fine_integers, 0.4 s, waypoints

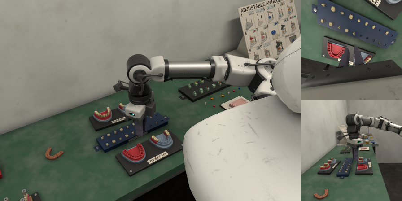R 638 128 62, 0 0 -100, 72 -69 0, 16. Base. Camera -19 338 689, 75 -28 -60, -36 -93 -1
63838,12768,6170,-28897,-12293,11,1637,0,0,0

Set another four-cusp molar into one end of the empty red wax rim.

65277,17245,6173,-25443,-18413,49,1637,0,-3,0
